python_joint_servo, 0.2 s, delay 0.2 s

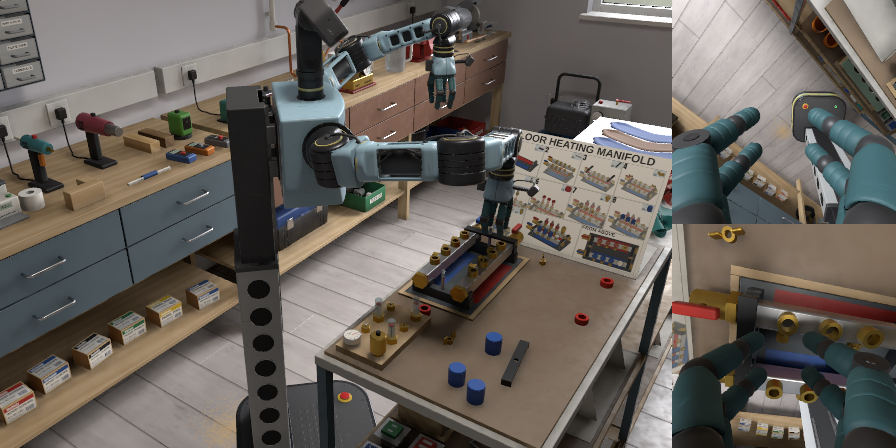R joints 103 39 -109 99 -81 79 1, 481 -153 123, -2 -1 -100, -56 -83 2, 32, tips 19 -24 131, 19 24 131, -19 24 131, -19 -24 131. L joints 108 58 -83 96 -78 111 -49, 463 291 311, 0 1 -100, 0 -100 -1, 41, tips 19 28 131, 19 -28 131, -19 -28 131, -19 28 131. Torso joints 733. Base. Camera -103 -1535 889, 12 88 -46, 99 -15 -2
right.servo_j([1.797, 0.676, -1.904, 1.719, -1.411, 1.377, 0.023])
right.gripper.move(0.032)
right.move_thumb(0.019, -0.024, 0.131)
right.move_index(0.019, 0.024, 0.131)
right.move_middle(-0.019, 0.024, 0.131)
right.move_ring(-0.019, -0.024, 0.131)
left.servo_j([1.893, 1.014, -1.453, 1.681, -1.354, 1.938, -0.854])
left.gripper.move(0.041)
left.move_thumb(0.019, 0.028, 0.131)
left.move_index(0.019, -0.028, 0.131)
left.move_middle(-0.019, -0.028, 0.131)
left.move_ring(-0.019, 0.028, 0.131)
torso.move(0.733)
base.move(0.000, 0.000, 0.000)

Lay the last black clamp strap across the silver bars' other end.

right.servo_j([1.830, 1.130, -1.932, 1.910, -1.500, 1.434, -0.738])
right.move_thumb(0.019, -0.023, 0.131)
right.move_index(0.019, 0.023, 0.131)
left.servo_j([1.896, 0.998, -1.458, 1.686, -1.341, 1.928, -0.831])
left.move_thumb(0.019, 0.028, 0.132)
